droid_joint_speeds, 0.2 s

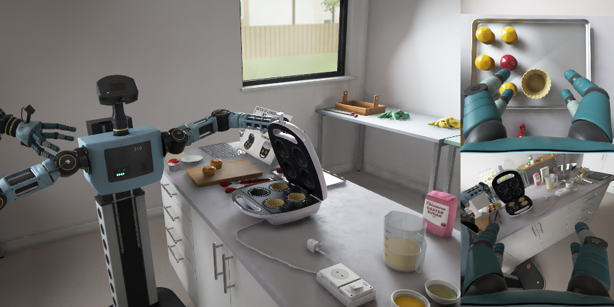R joints 23 73 43 119 -47 90 -84, 318 -268 406, 45 79 -41, 79 -57 -22, 112, tips 19 -66 131, 19 66 131, -19 66 131, -19 -66 131. L joints 49 107 -57 76 -102 69 -32, 310 779 104, 8 47 -88, 99 -16 0, 82, tips 19 49 131, 19 -49 131, -19 -49 131, -19 49 131. Torso joints 675. Base. Camera 1547 -449 700, -79 53 -30, 56 82 -5

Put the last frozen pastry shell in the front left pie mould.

[0.00, 0.00, 0.00, 0.00, 0.00, 0.00, 0.00, 0.00, 0.000, 0.000, 0.000, 0.000, 0.000, 0.000, 0.000, 0.000, 0.000, 0.000, 0.000, 0.000, -0.01, -0.02, -0.01, -0.03, 0.00, -0.02, -0.01, 0.27, 0.000, 0.000, 0.000, 0.000, 0.000, 0.000, 0.000, 0.000, 0.000, 0.000, 0.000, 0.000, 0.000, 0.000, 0.000, 0.00]
